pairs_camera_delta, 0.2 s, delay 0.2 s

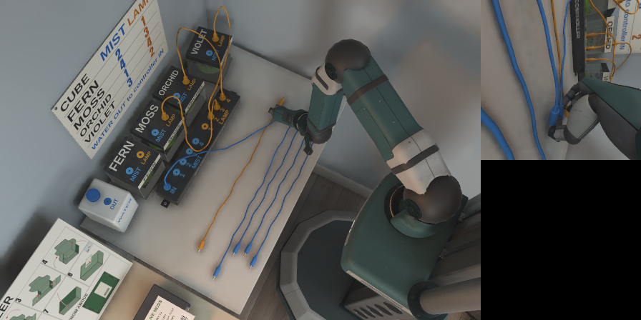R 157 -163 1530, 18 -28 94, -95 -30 9, 13, tips 17 27 106, 17 66 107, 7 44 74. Base. Camera 1361, 2 -37 -93

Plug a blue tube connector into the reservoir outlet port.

position x=+0 y=+1 z=+2 rotation rx=+0.1 ry=-0.1 rz=+0.0 grip=-8 thumb thumb_x=+1 thumb_y=+5 thumb_z=+0 index index_x=+1 index_y=-7 index_z=+0 middle middle_x=+0 middle_y=+0 middle_z=+0 | base forward=+0 left=+0 turn_left=+0.0
